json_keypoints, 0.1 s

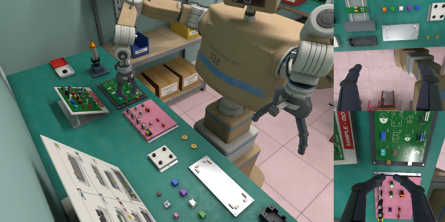R 418 -287 70, 1 0 -100, -100 -1 -1, 15, tips 0 -16 146, 0 16 147. L 274 351 291, 0 0 -100, 0 -100 0, 126, tips 0 75 146, 0 -74 147. Base. Camera 785 528 787, -43 -59 -68, -81 59 0
{"right": {"points": [416.4, -286.1, 190.0, 435.2, -286.4, 70.2, 399.9, -286.7, 69.8], "thumb": [0.0, -16.0, 145.7], "index": [0.0, 15.8, 146.7]}, "left": {"points": [274.7, 350.7, 411.2, 274.3, 277.7, 291.1, 274.2, 423.8, 291.2], "thumb": [0.0, 74.6, 146.0], "index": [0.0, -74.1, 146.5]}, "base": [0.0, 0.0, 0.000]}

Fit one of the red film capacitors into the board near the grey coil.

{"right": {"points": [403.1, -227.4, 189.7, 421.2, -227.1, 69.8, 386.0, -227.4, 69.6], "thumb": [0.0, -15.5, 145.7], "index": [0.0, 15.2, 146.6]}, "left": {"points": [274.5, 350.8, 411.1, 274.3, 277.7, 291.1, 274.2, 423.8, 291.1]}, "base": [0.1, 0.2, 0.000]}
